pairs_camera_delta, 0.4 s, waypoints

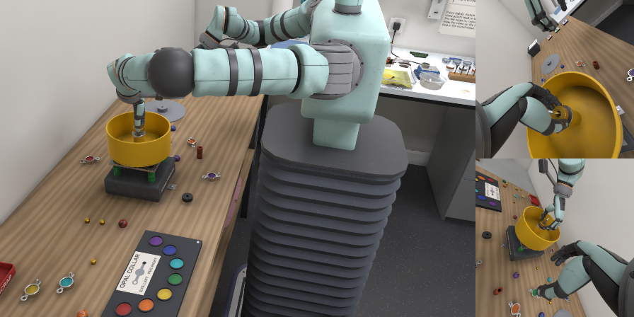R -132 -219 1306, -7 82 56, -91 18 -38, 50, tips 13 8 105, 20 71 105, 5 70 105. L -268 -87 1204, -6 89 45, 11 46 -88, 22, tips 13 -22 104, 20 -56 105, 5 -56 105. Base. Camera 822, 7 -82 -57

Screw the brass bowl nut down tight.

R: position x=+0 y=+0 z=+1 grip=-1 thumb thumb_x=+0 thumb_y=+0 thumb_z=+0 index index_x=+0 index_y=+0 index_z=+0 middle middle_x=+0 middle_y=+0 middle_z=+0 | L: position x=+1 y=+0 z=+1 rotation rx=-3.6 ry=+43.2 rz=+29.2 grip=-15 thumb thumb_x=-1 thumb_y=-15 thumb_z=-4 index index_x=-1 index_y=+7 index_z=-2 middle middle_x=+0 middle_y=+8 middle_z=-3 | base forward=+0 left=+0 turn_left=+0.0
